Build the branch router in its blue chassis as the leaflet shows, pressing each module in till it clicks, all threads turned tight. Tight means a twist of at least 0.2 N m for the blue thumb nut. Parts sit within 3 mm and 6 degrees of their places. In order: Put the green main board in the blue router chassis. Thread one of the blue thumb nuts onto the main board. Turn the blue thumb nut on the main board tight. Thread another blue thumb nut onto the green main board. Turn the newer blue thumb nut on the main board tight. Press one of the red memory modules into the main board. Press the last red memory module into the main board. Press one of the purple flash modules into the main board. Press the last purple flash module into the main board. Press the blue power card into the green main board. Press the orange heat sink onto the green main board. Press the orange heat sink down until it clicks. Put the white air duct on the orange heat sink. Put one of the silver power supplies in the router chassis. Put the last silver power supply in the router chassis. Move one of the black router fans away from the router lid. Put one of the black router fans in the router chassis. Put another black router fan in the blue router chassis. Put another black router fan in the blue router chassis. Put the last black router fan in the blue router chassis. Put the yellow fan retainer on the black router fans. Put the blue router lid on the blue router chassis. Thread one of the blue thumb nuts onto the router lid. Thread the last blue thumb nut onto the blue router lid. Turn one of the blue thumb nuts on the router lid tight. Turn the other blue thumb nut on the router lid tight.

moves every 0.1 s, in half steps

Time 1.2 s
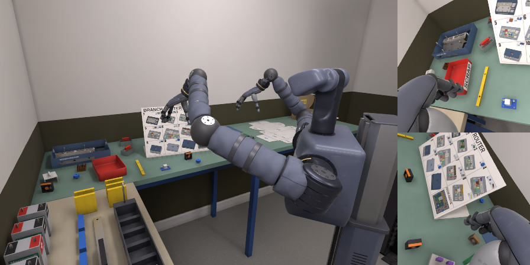C518 R572569571500600500408500540096t515488623i521606624m504606625r487607622l472604602e650578561 L478568498500600500592500460096t515512623i521394624m504394625r487393622l472396602e507553415

hold
R500494500 L500496500
R500482500e500484500 L500484500e500484500
R500468498e498470500 L500466500e500466500
R500454498e500454500 L502452498e500454500
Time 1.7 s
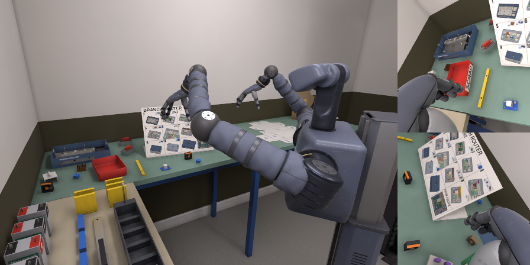C518 R572564571500600500408500540096t515488623i521606624m504606625r487607622l472604602e650574560 L478562499500600500592500460096t515512623i521394624m504394625r487393622l472396602e507549415

R500446498e504442498 L502446498e504450502
R500450500e502448498 L500450500e502454502
R500454500e502454500 L500454500e500456500
R500456500e500456500 L498456500e500456500
R500456500e500456500 L498456498e500456500
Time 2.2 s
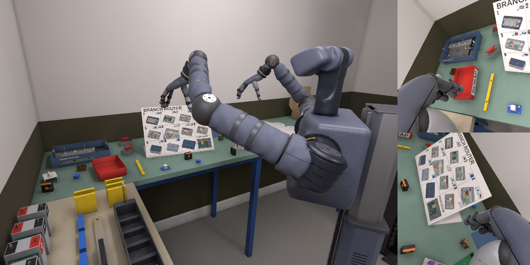C518 R572551571500600500408500540096t515488623i521606624m504606625r487607622l472604602e651560560 L478549499500600500592500460096t515512623i521394624m504394625r487393622l472396602e507537416

R500458498e500460500 L500458498e500458500
R500462498e498464502 L500462498e498462498
R500474500e494480504 L500474500e494468496
hold
hold
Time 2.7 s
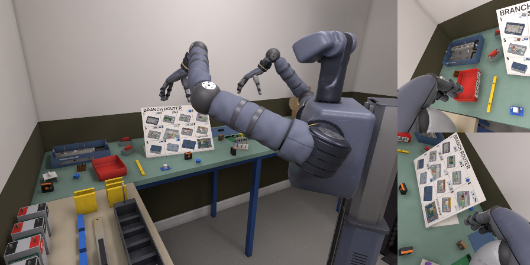C518 R572545571500600500408500540096t515488623i521606624m504606625r487607622l472604602e650553561 L478543498500600500592500460096t515512623i521394624m504394625r487393622l472396602e507528415

R500500500
hold
hold
hold
Lr500502501
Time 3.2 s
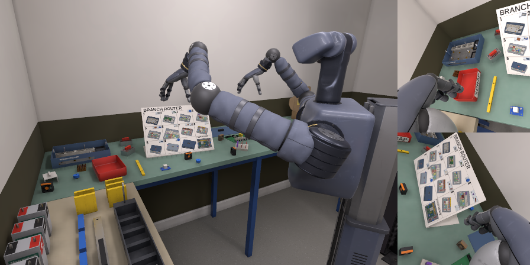C518 R572544571500600500408500540096t515488623i521606624m504606625r487607622l472604602e650553561 L478543498500600500592500460096t515512623i521394624m504394625r487393622l472396602e507528415

Li501500500m501500500r500525500l501510505
Li502500500m502500500r501555484l504540505
Li502500500r502560458l507562484
Lr502539446l506553457
Ll503526456
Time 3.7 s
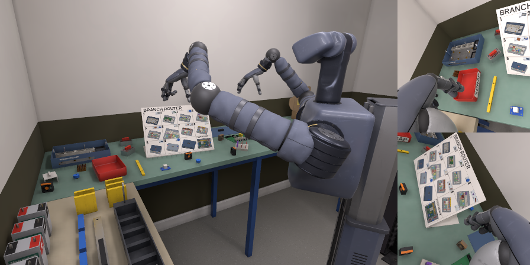C518 R572544571500600500408500540096t515488623i521606624m504606625r487607622l472604602e650553561 L478543499500600500592500460096t515512623i523394624m506394625r489460575l479462578e507528415

Li501500500l500503472
Lr500500495l500499492
Ll501500498 B500500499
Ll501500498 B500500494
B500500484
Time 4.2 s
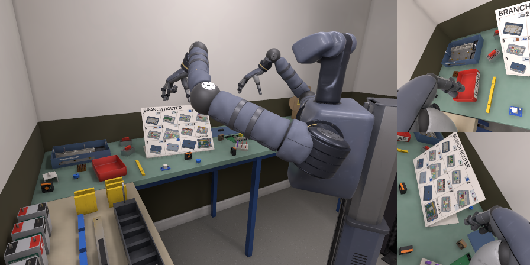C518 R573544572500600500409500541096t515488623i521606624m504606625r487607622l472604602e651553560 L478543500500600500591500459096t515512623i524395624m506394625r490460566l479462561e507528416

B500500473
R504500502 L504498502 B500500463
B500500453
R504500500 L504500502 B500500444
B500500437
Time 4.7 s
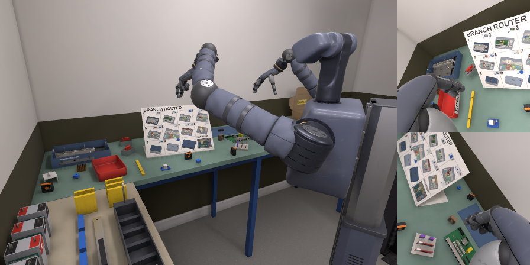C518 R599545577500600500417500555096t515488623i521606624m504606625r487607622l472604602e671553554 L493543522500600500583500445096t515512623i524395624m506394625r490460566l479461560e507528432

B500500432
L502498500 B500500427
B500500423
B500500420
R502498498 B500500419
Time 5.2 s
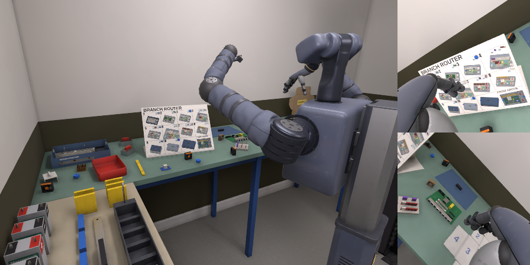C518 R642545575500600500435500576096t515488623i521606624m504606625r487607622l472604602e704553533 L525543552500600500565500424096t515512623i524395624m506394625r490460566l479461560e513528461

R502498498 B500500419
B500500421
B500500425
B500500430
B500500437
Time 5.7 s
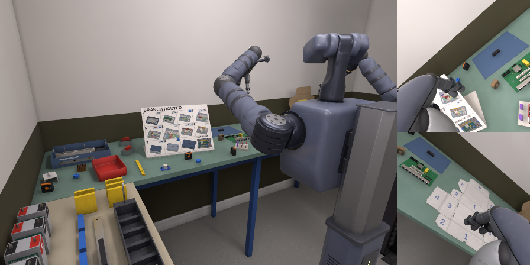C518 R683544561500600500459500591096t515488623i521606624m504606625r487607622l472604602e731553504 L565543572500600500541500409096t515512623i524395624m506394625r490460566l479461560e528528489

B500500444
R496500500 B500500452
L496500500 B500500461
B500500471
L496500500 B500500482
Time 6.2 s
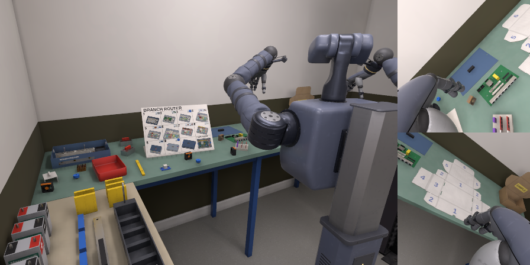C518 R703545550500600500473500596096t515488623i521606624m504606625r487607622l472604602e742553483 L587542578500600500527500404096t515512623i524395624m506394625r490460566l479461560e540528503

R496498502 L496500500 B500500492
L494500500 B506500498
B518500500
B533500501
B545500501
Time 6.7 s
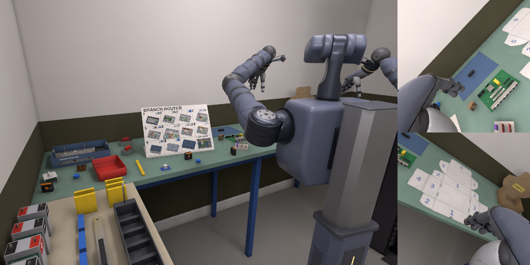C518 R701544557500600501474499597096t515488623i521606624m504606625r487607622l472604602e742553488 L585542586500600501526501403096t515512623i524395624m506394625r490460566l479461560e539528510

B554500500
B560500500
R498500500 B562500500
B560500500
B555500499
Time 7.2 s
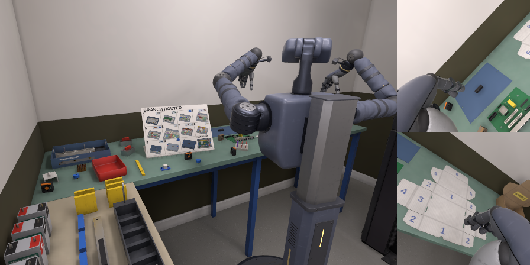C518 R692545589500600500474500597096t515488623i521606624m504606625r487607622l472604602e733553518 L577543618500600500526500403096t515512623i524395624m506394625r490460566l479461560e530528541

B547500499
B536500500
B522500500
B508500498
B501500488
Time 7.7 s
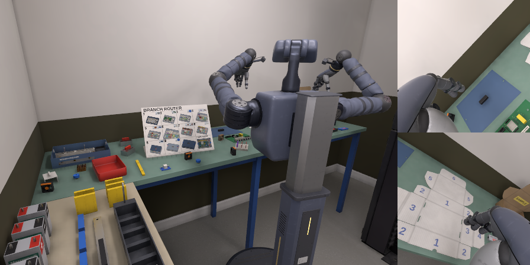C518 R689545602500600499474501597096t515488623i521606624m504606625r487607622l472604602e729552534 L574543632500600499525499403096t515512623i524395624m506394625r490460566l479461560e526528557

B499500470
R504498496 L504498498 B500500452
L508502505 B500500442
R506504502 B500500443
B500500451
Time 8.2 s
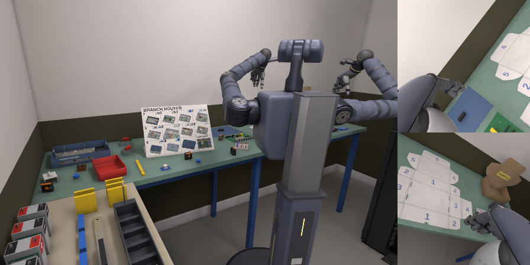C518 R712545584500600500492500600096t515488623i521606624m504606625r487607622l472604602e737553512 L604543633500600500507500400096t515512623i524395624m506394625r490460566l479461560e541528568

B500500468
R492496499 B500500487
R492498505 L490502503
hold
hold
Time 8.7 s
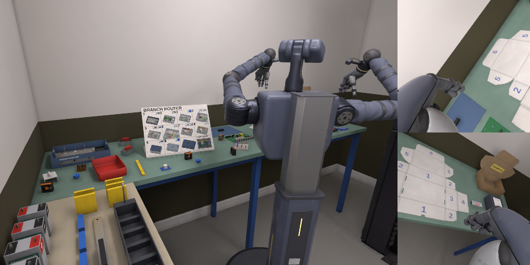C518 R714544579500600500496500600096t515488623i521606624m504606625r487607622l472604602e739552504 L608543633500600500504500400096t515512623i524395624m506394625r490460566l479461560e546528571

hold
hold
hold
hold
hold
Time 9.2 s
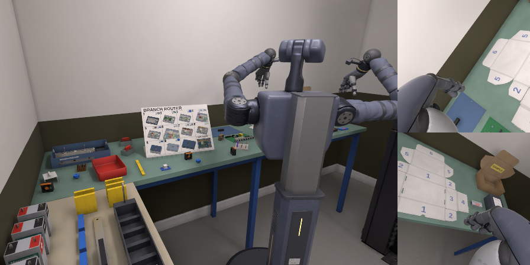C518 R715544579500600500496500600096t515488623i521606624m504606625r487607622l472604602e739552504 L608543633500600500504500400096t515512623i524395624m506394625r490460566l479461560e546528571

hold
L492522503500510500500t500495501i500508501m500505500
L483548509500520500500t500488501i500515501m500512500
L469578518500530500500i500514501m500512500
L461598521500538500500t500487500i500511500m500512500
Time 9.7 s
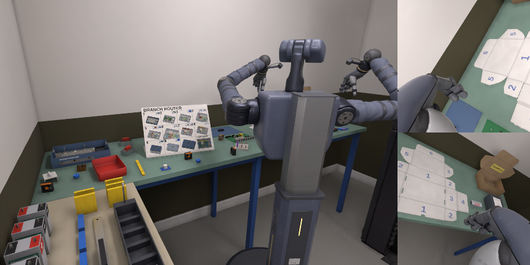C518 R715544579500600500496500600096t515488623i521606624m504606625r487607622l472604602e739552504 L604555635500600500487500401078t515501624i524409626m506405625r490460566l479461560e538536573

L458610523500544500500t500487500i500511500m500512500
L461612521500546500500t500486500i500511500m500512500e434580500
L461612521500546498500t500487500i500511500m500512500e438574494
L459612521500544498500t500488500i500512500m500512500e449572491
L458612523500544500500t500490500i500512500m500512500e461570487
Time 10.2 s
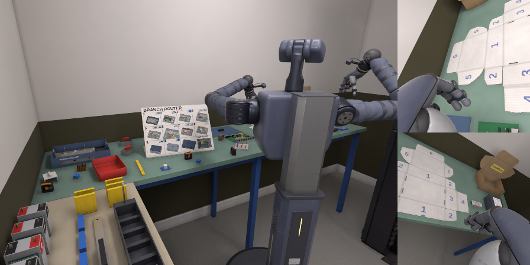C518 R715544579500600500496500600096t515488623i521606624m504606625r487607622l472604602e739552504 L593585641500600500447500415041t515482624i524427626m506424625r490460566l479461560e521557572

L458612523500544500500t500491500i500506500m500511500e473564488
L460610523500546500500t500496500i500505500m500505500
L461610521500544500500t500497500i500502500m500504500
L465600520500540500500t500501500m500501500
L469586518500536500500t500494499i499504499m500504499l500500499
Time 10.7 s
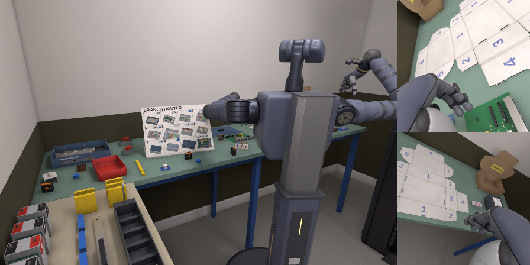C518 R715544579500600500496500600096t515488623i521606624m504606625r487607622l472604602e739552504 L583613647500600499419500442028t515476624i524433626m506433625r490460566l479461560e518573570

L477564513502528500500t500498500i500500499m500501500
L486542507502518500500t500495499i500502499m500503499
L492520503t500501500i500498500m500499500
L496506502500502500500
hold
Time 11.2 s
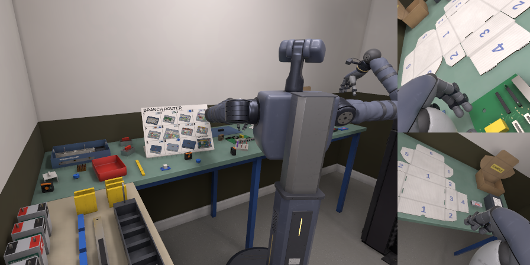C518 R715544579500600500496500600096t515488623i521606624m504606625r487607622l472604602e739552504 L580622649500600500413500451024t515473624i523434625m506434625r490460566l478461559e521577569

hold
L501498484
L502500468
L500502464
L500500472
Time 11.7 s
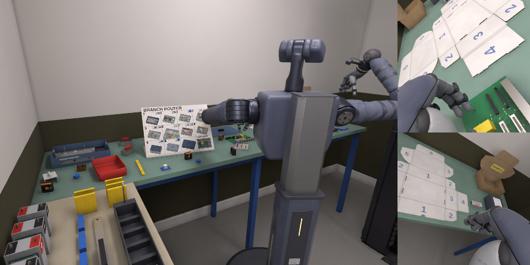C518 R715544579500600500496500600096t515488623i521606624m504606625r487607622l472604602e739552504 L581622643500600500413500451025t515473624i523433625m506433625r490460566l478461559e517579567

L499498484
hold
hold
hold
L500522500
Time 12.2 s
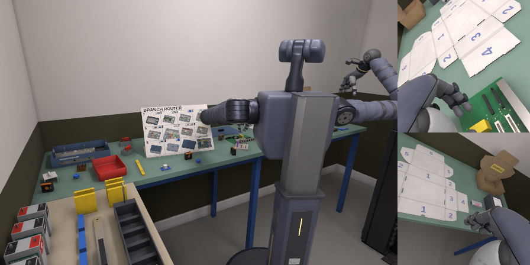C518 R715544579500600500496500600096t515488623i521606624m504606625r487607622l472604602e739552504 L580622642500600500413500451025t515473624i523433625m506433625r490460566l478461559e515579566

L500544500
L500552500e504516496
L500540500
L500522500
hold
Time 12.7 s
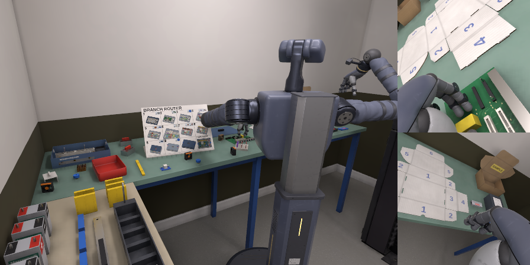C518 R715544579500600500496500600096t515488623i521606624m504606625r487607622l472604602e739552504 L581632642500600500413500451025t515473624i523433625m506433625r490460566l478461559e516583566

hold
hold
L498500500t500497500i500503500m500503500
Lt500496500m500504500
Li500503500
Lt500497500i500503500m500504500
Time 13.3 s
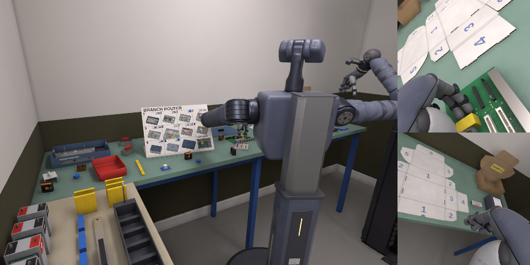C518 R715544579500600500496500600096t515488623i521606624m504606625r487607622l472604602e739552504 L580632642500600500413500451019t515471624i523436625m506437625r490460566l478461559e516583566

Lt500502500i500503500m500504500
Li500504500m500504500
Li500504500m500504500
Li500504500m500504500
Li500504500m500505500
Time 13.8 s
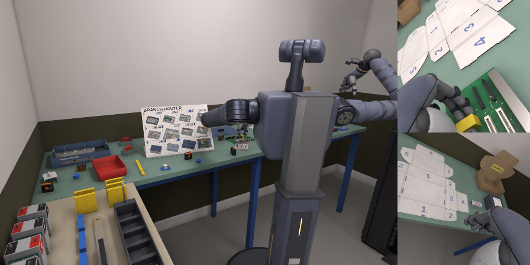C518 R715544579500600500496500600096t515488623i521606624m504606625r487607622l472604602e739552504 L581632642500600500413500451015t515473624i523442625m506443625r490460566l478461559e516583566

Li500504500m500499500
Li500504500
Li500504500
Lt501482495i498507497m500509496r500500499
Lt504464485i497515492m499518491r500500497l501499498
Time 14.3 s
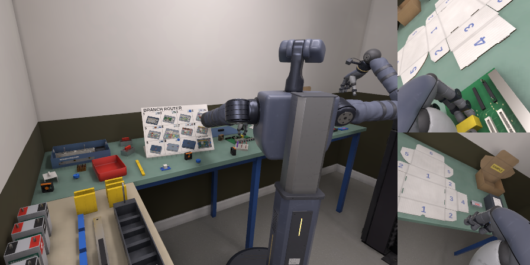C518 R715544579500600500496500600096t515488623i521606624m504606625r487607622l472604602e739552504 L581632642500600500413500451011t515471624i523445625m506445624r490460565l478461559e516583566

L500498500t506453475i495522488m499523487
L500480500i495522488r500500497l501499497
L500456500i494522488r500500497
L500426500i495523488l500500498
L500408498r500500497l500500498
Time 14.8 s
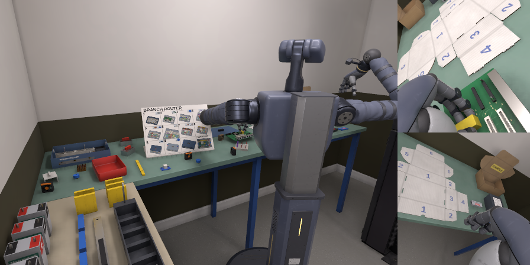C518 R715544579500600500496500600096t515488623i521606624m504606625r487607622l472604602e739552504 L581621642500600500413500451009t515470623i523445625m505446624r490460561l479460555e515580566

L502408500
L500424500r500499497l500499498
L500442500
L500460498r500499498l500499498
L500480498
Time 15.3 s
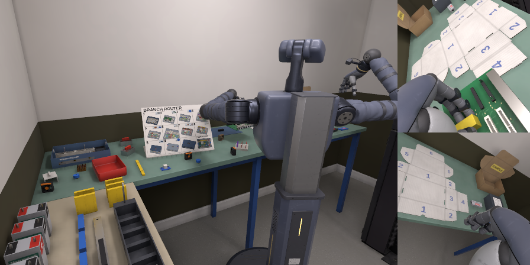C518 R715544579500600500496500600096t515488623i521606624m504606625r487607622l472604602e739552504 L581605642500600500413500451009t515470623i523445625m505446624r490459558l478459552e514572568

hold
L500498500r500499499l500499499
hold
R498496498500498500500 L498496498
R482482493500490500500 L485486483500494500500e473492490
R465464486500482500500 L468472466500486500500e447486481
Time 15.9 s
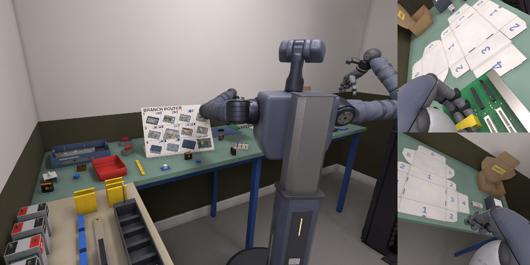C518 R714543579500600500493500600096t515488623i521606624m504606625r487607622l472604602e739550503 L580604641500600500414500450009t515470623i523445625m505446624r490458556l478458551e512571568

R442444474500470500500 L453460449500480500500
R426428469500460500500 L446454440500478500500t505456476m499520489r500499499
R426426469500460500500 L444452438498476500500
R436434474500464500500 L446452438498476500500
R453452481500472502500 L446452440498476500500
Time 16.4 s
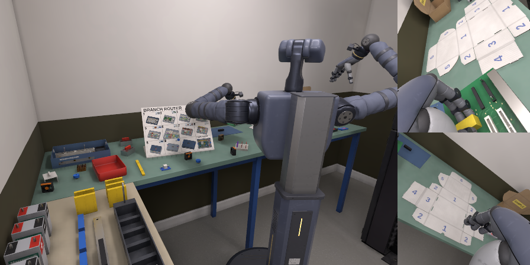C518 R696526572501600500462501593096t515488623i521606624m504606625r487607622l472604602e735530498 L566592625500600501426501433009t515470624i523445625m507446624r490457556l478458551e493567557

R469468488500482502500 L446452440498478500500
R486484493502492502500 L446452438498478502500
R496494498 L446452438498476502500
L446452440498476500500
L446452440498476500500
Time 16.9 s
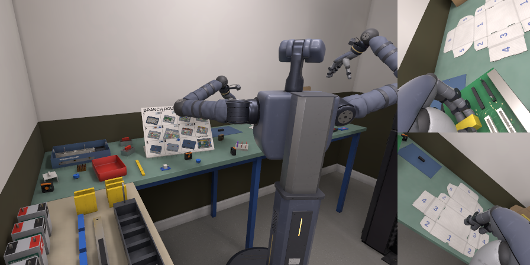C518 R692522570500600500455500589096t515488623i521606624m504606625r487607622l472604602e733525497 L552580609500600501442500418009t515470624i523445625m507446624r490457556l478458551e479562543

L448452440498478500500
L450456443498478500500
L459466455498482500500
L472474470498488500500
L487486485
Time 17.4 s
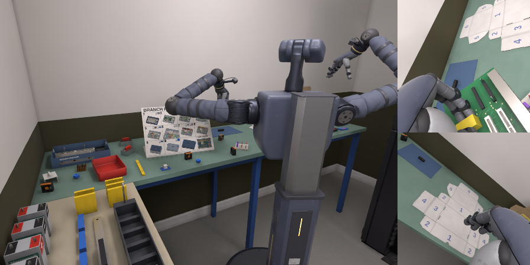C518 R692522570500600500455500589096t515488623i521606624m504606625r487607622l472604602e733526497 L540570596500600500458501409009t515470624i523445625m507446624r490457556l478458551e471557531

hold
hold
hold
R500500498
B500500504
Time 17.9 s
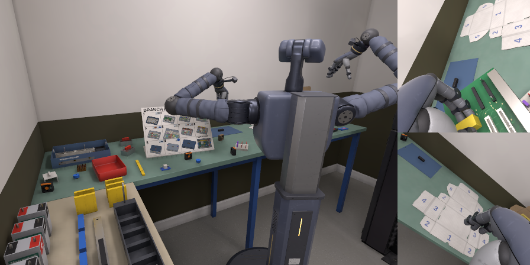C518 R692522570500600500455500589096t515488623i521606624m504606625r487607622l472604602e733526497 L540570595500600500458500409009t515470624i523445625m507446624r490457556l478458551e470557531

B500500511
B500500521
B500500529
R496500500500498500500 B500500537
B500500543
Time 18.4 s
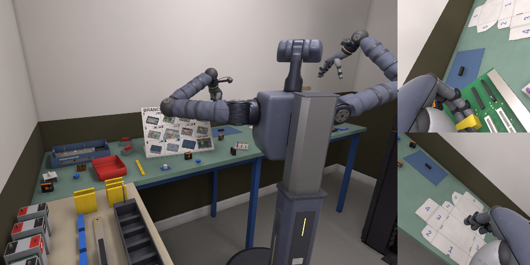C518 R682522579500600500445500584096t515488623i521606624m504606625r487607622l472604602e731526508 L528570589500600500467500406009t515470624i523445625m507446624r490457556l478458551e467557520

R498500500 L498498498 B500500550
L498498498500498500500 B500500557
B500500563
R498498500 B500500568
B500500572
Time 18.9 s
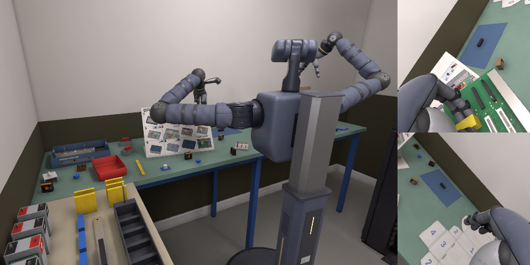C518 R657522595500600500428500569096t515488623i521606624m504606625r487607622l472604602e722525536 L505570569500600500490500400009t515470624i523445625m507446624r490457556l478458551e460557490

B500500576
L500498498 B500500579
B500500582
B500500584
B500500584
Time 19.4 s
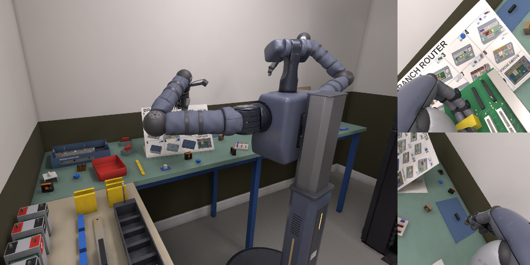C518 R619522607500600500410500544096t515488623i521606624m504606625r487607622l472604602e699525569 L482570536500600500520500402009t515470624i523445625m507446624r490457556l478458551e463557448

B500500584
R500500500 L500498498i496522488m498521488 B500500583
B500500581
B500500578
B500500575
